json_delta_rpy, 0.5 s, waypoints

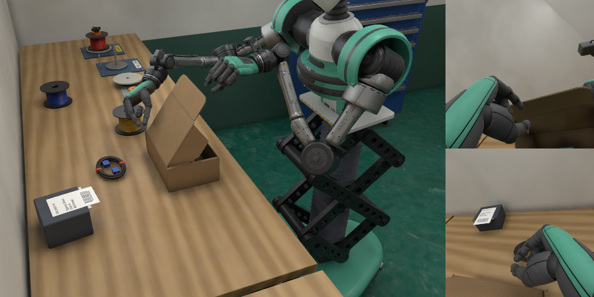R 651 -63 139, 3 74 -67, 100 -6 -3, 0, tips 15 37 124, 16 56 126, 6 43 74, -10 40 66, -21 39 59. L 456 20 257, 72 -3 -70, -66 -33 -67, 11, tips 15 -28 124, 15 -65 125, 7 -43 74, -10 -40 66, -21 -39 59. Base. Camera 844 1129 768, -30 -80 -52, -93 36 0

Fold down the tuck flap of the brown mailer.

{"right": {"position": {"x": 9.3, "y": 65.2, "z": -45.3}, "rotation": {"roll": -4.5, "pitch": 3.9, "yaw": 20.2}, "thumb": {"thumb_x": 0.1, "thumb_y": -0.2, "thumb_z": 0.1}, "index": {"index_x": 0.0, "index_y": 0.2, "index_z": 0.0}, "middle": {"middle_x": 0.0, "middle_y": 0.0, "middle_z": 0.1}, "ring": {"ring_x": 0.0, "ring_y": 0.0, "ring_z": 0.2}, "little": {"little_x": -0.1, "little_y": 0.2, "little_z": 0.1}}, "left": {"position": {"x": 22.1, "y": -11.5, "z": 32.5}, "rotation": {"roll": 13.3, "pitch": 2.6, "yaw": -10.4}, "thumb": {"thumb_x": 0.1, "thumb_y": 0.4, "thumb_z": 0.0}, "index": {"index_x": -0.5, "index_y": -0.3, "index_z": 0.0}, "middle": {"middle_x": -0.1, "middle_y": 0.0, "middle_z": -0.7}, "ring": {"ring_x": -0.1, "ring_y": 0.0, "ring_z": -0.5}, "little": {"little_x": 0.4, "little_y": 0.0, "little_z": 0.0}}, "base": {"forward": 0.0, "left": 0.1, "turn_left": 0.0}}
